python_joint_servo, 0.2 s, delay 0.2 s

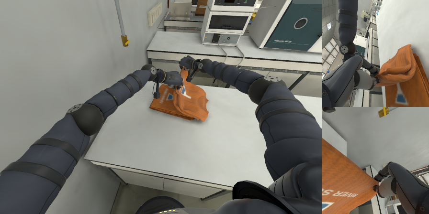R joints 80 41 -94 50 103 -10 -44, 814 -361 226, 59 -20 -78, 72 57 40, 0, tips 7 40 123, 17 53 125, 5 57 129, -13 47 122, -27 49 109. L joints 76 -12 -78 39 105 -41 -78, 637 -248 227, 42 -31 -85, 24 94 -23, 1, tips 14 -38 124, 21 -54 126, 9 -54 128, -13 -47 122, -28 -49 109. Torso joints 864. Base. Head -15 48. Camera 127 -21 673, 65 -17 -74, -26 -97 0
right.servo_j([1.392, 0.710, -1.641, 0.875, 1.792, -0.169, -0.762])
right.gripper.move(0.000)
right.move_thumb(0.007, 0.040, 0.123)
right.move_index(0.017, 0.053, 0.125)
right.move_middle(0.005, 0.057, 0.129)
right.move_ring(-0.013, 0.047, 0.122)
right.move_little(-0.027, 0.049, 0.109)
left.servo_j([1.325, -0.217, -1.355, 0.677, 1.837, -0.707, -1.366])
left.gripper.move(0.001)
left.move_thumb(0.014, -0.038, 0.124)
left.move_index(0.021, -0.054, 0.126)
left.move_middle(0.009, -0.054, 0.128)
left.move_ring(-0.013, -0.047, 0.122)
left.move_little(-0.028, -0.049, 0.109)
torso.move(0.864)
base.move(0.000, 0.000, 0.000)
head.move(-0.261, 0.837)

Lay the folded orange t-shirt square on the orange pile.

right.servo_j([1.461, 0.724, -1.714, 0.905, 1.778, -0.177, -0.690])
right.move_thumb(0.019, 0.074, 0.106)
right.move_index(0.020, 0.036, 0.117)
right.move_middle(0.005, 0.036, 0.118)
left.servo_j([1.363, -0.206, -1.364, 0.705, 1.838, -0.719, -1.321])
left.gripper.move(0.000)
left.move_thumb(0.019, -0.075, 0.104)
left.move_index(0.019, -0.033, 0.116)
left.move_middle(0.005, -0.038, 0.119)
left.move_ring(-0.012, -0.047, 0.122)
left.move_little(-0.028, -0.048, 0.109)
torso.move(0.844)
head.move(-0.258, 0.838)
